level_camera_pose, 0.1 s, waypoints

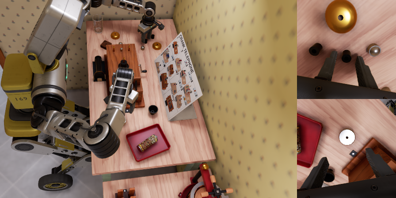R -12 964 606, 0 100 1, -87 -1 50, 75. L 94 1073 1150, 0 100 0, -68 0 -73, 38. Base. Camera 1844, 8 83 56, 99 -10 0
R497741401500600501413499550075 L524768538500600500432500427038 B500500500

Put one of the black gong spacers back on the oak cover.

L524772538500600500432500427038
